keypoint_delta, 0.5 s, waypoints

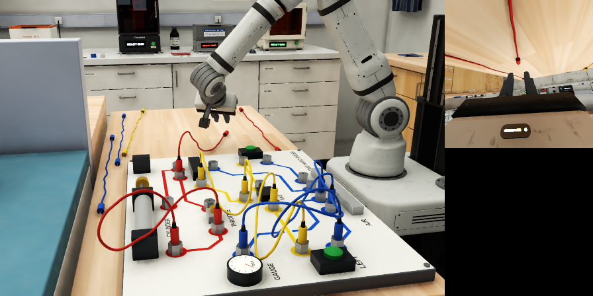R -3 330 1298, 16 64 75, -97 -4 24, 22. Base. Camera 402, 0 31 95, 100 0 0

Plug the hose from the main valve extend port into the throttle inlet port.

R506542547509498498510501499 B500500500
